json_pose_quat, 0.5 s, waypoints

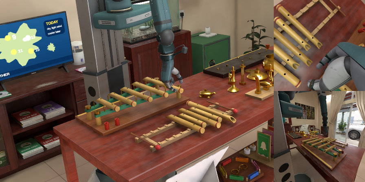R 481 -127 925, 17 57 -80, -18 -78 -60, 19, tips 16 23 125, 15 71 126, 6 43 74. Base. Camera 1426 -1499 1551, -61 70 -36, 77 63 -10
{"arm": {"position": [0.481, -0.127, 0.925], "rotation": [0.311, -0.942, 0.112, -0.053], "gripper": 0.019, "thumb": [0.016, 0.023, 0.125], "index": [0.015, 0.071, 0.126], "middle": [0.006, 0.043, 0.074]}, "base": [0.000, 0.000, 0.000]}

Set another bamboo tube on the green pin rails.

{"arm": {"position": [0.562, -0.221, 0.917], "rotation": [0.316, -0.940, 0.121, -0.043], "thumb": [0.015, 0.023, 0.125]}, "base": [0.000, 0.000, -0.001]}
